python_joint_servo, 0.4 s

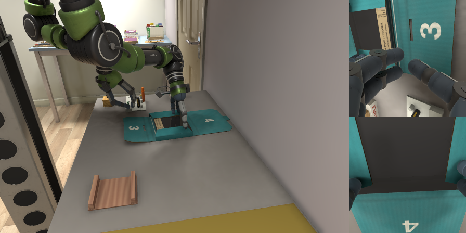R joints -34 9 70 -32 -104 -47, 443 -48 35, 9 0 -100, 14 99 1, 110, tips 0 -63 147, 12 62 147, -12 64 146. L joints -55 -24 115 5 -98 33, 258 15 101, 48 -20 -86, -79 33 -52, 5, tips 0 9 144, 12 -13 147, -12 -13 147. Torso joints 779. Base. Camera 111 -756 453, 35 81 -47, 91 -41 -1
right.servo_j([-0.600, 0.166, 1.224, -0.554, -1.808, -0.812])
right.gripper.move(0.110)
right.move_thumb(0.000, -0.063, 0.147)
right.move_index(0.012, 0.062, 0.147)
right.move_middle(-0.012, 0.064, 0.146)
left.servo_j([-0.966, -0.418, 2.000, 0.086, -1.713, 0.581])
left.gripper.move(0.005)
left.move_thumb(0.000, 0.009, 0.144)
left.move_index(0.012, -0.013, 0.147)
left.move_middle(-0.012, -0.013, 0.147)
torso.move(0.779)
base.move(0.000, 0.000, 0.000)

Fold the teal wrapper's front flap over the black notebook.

right.servo_j([-0.588, 0.167, 1.190, -0.542, -1.768, -0.802])
right.gripper.move(0.095)
right.move_thumb(0.000, -0.058, 0.148)
right.move_index(0.012, 0.055, 0.149)
left.servo_j([-1.127, -0.582, 1.953, 0.009, -1.387, 0.735])
left.gripper.move(0.010)
left.move_thumb(0.000, 0.014, 0.146)
torso.move(0.778)
